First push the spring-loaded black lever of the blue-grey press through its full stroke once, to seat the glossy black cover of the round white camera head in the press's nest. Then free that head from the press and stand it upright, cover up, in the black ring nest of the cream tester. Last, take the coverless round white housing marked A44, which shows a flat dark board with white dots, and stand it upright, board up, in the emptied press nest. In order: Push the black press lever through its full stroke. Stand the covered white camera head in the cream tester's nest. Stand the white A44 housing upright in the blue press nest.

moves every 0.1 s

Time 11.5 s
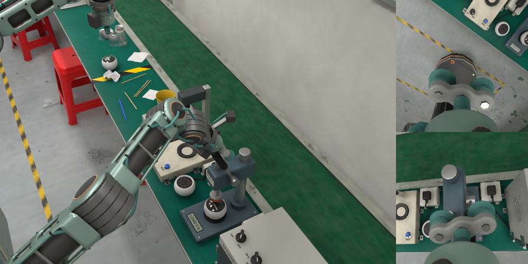C544 R517708445545583534559500420040e455659364 L436655507502600501573499432040e366630468

R465525481491500511500
R465528482494500508500
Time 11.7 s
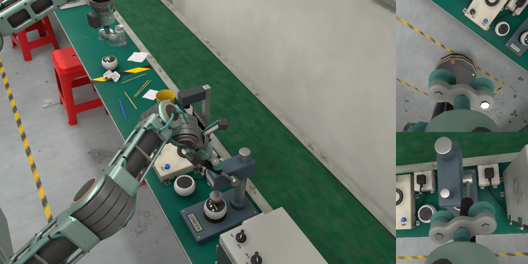C544 R509713441540587529560499420040e456658362 L436655507502600501573499432040e366630468

R466531482497500505500e507497479
R469533483498500503500
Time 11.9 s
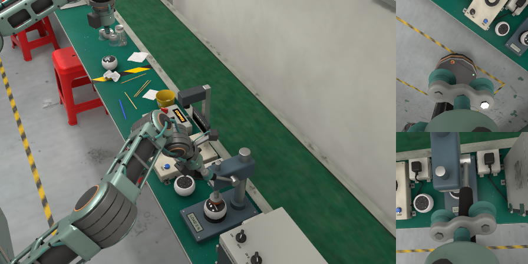C544 R502720437537589527559500420040e457657357 L436655507502600501573499432040e366630468

R472534486
R479531490499500502500
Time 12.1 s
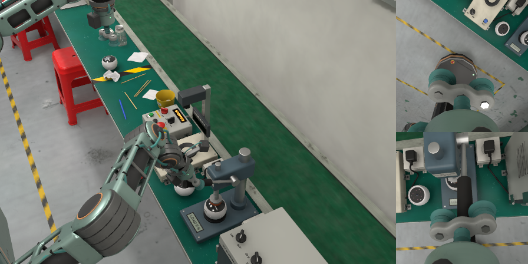C544 R496727435537589527559500420040e459658353 L436655507502600501573499432040e366630468

R486526493
R492520496
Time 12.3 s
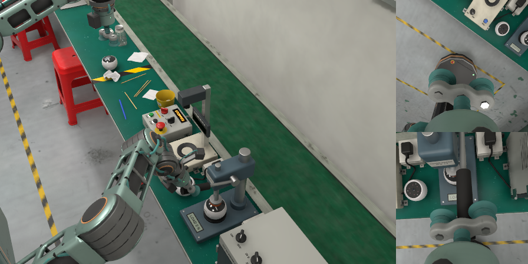C544 R494732433536589527559500420040e461660352 L436655507502600501573499432040e366630468

R495517497
R496514498
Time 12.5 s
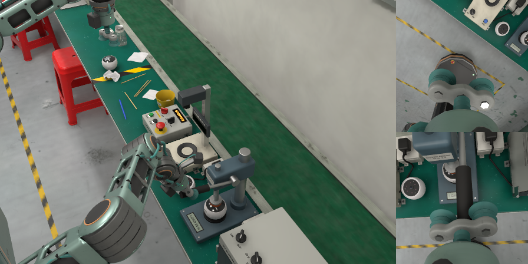C544 R493735433536589527559500420040e462661351 L436655507502600501573499432040e366630468

R496514498
R496513498499500501500
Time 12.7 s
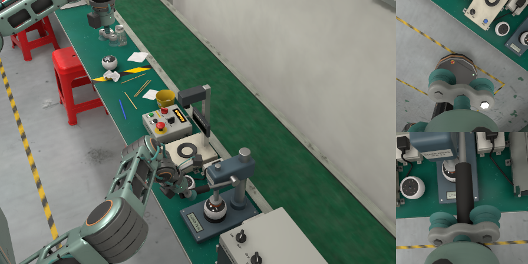C544 R493737433536589527559500419040e463662351 L436655507502600501573499432040e366630468

hold
hold
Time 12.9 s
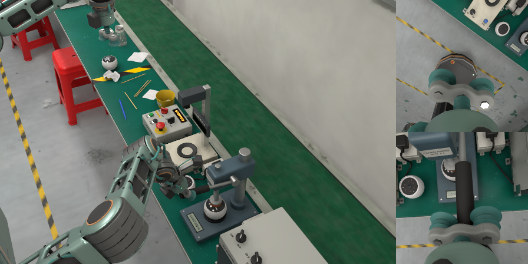C544 R493738433535590526559500419040e463662352 L436655507502600501573499432040e366630468

R498507498
R497510497
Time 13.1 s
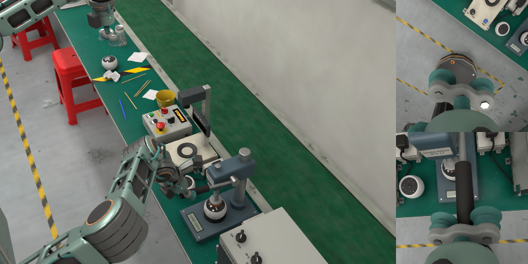C544 R493738433535590526559500419040e463662352 L436655507502600501573499432040e366630468

R497513497
R497515497
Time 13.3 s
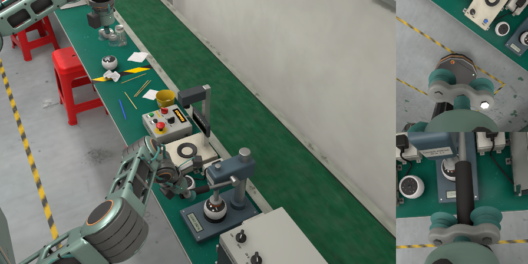C544 R492738433536590526559500419040e463662352 L436655507502600501573499432040e366630468

R496517497
hold
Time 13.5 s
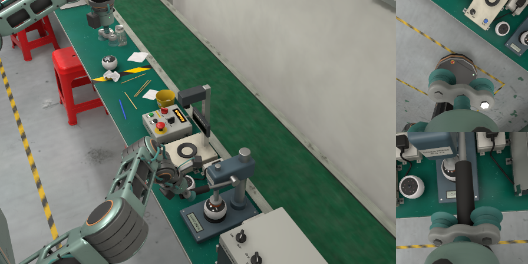C544 R492738433536590527559500419040e463663352 L435655507502600501573499432040e366630468

hold
hold
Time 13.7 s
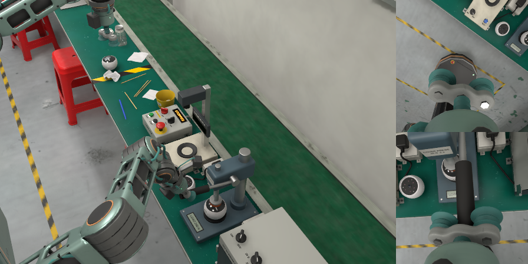C544 R492738433535590527559500419040e463663352 L436655507502600501573499432040e366630468

hold
hold
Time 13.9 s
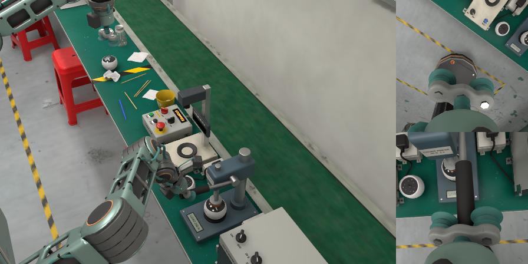C544 R492738433535590527559500419040e463663352 L436655507502600501573499432040e366630468

hold
hold
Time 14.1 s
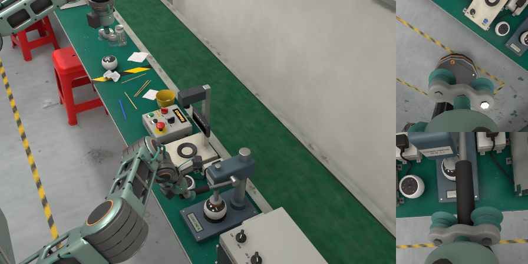C544 R492738433535590527559500419040e463663352 L436655507502600501573499432040e366630468

hold
R497517496
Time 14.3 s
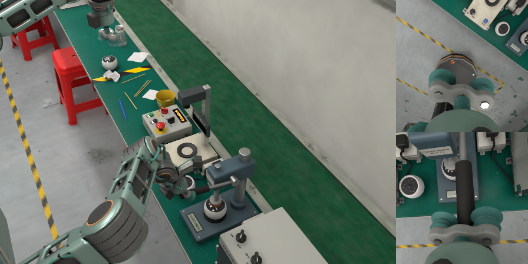C544 R492738433535590527559500419040e463663352 L436655507502600501573499432040e366630468

hold
hold
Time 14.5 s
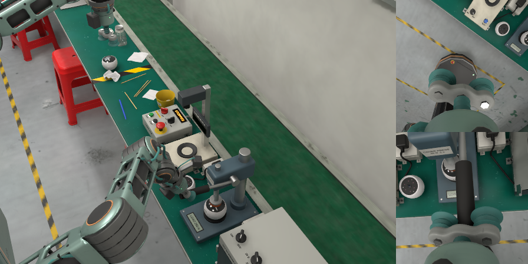C544 R492738433535590527559500419040e463663352 L435655507502600501573499432040e366630468

hold
hold
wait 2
